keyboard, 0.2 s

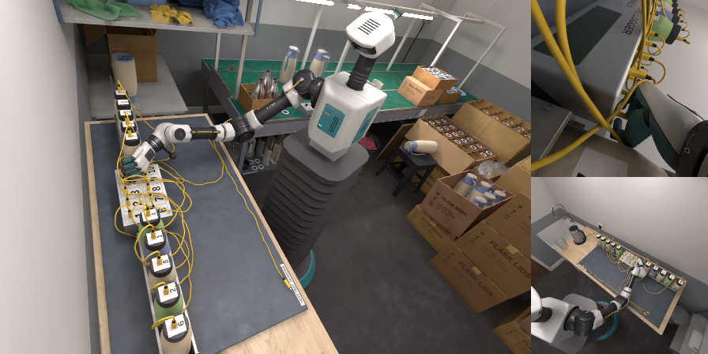R -373 759 705, -87 40 -29, 31 -1 -95, 9, tips 17 30 106, 17 65 108, 6 43 74, -10 41 65, -21 39 59. Base. Camera 870, 15 68 71, 98 -21 0

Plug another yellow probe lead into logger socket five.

> d5 f1 w2 x1 thumb 0 1 0 ring 0 -1 1
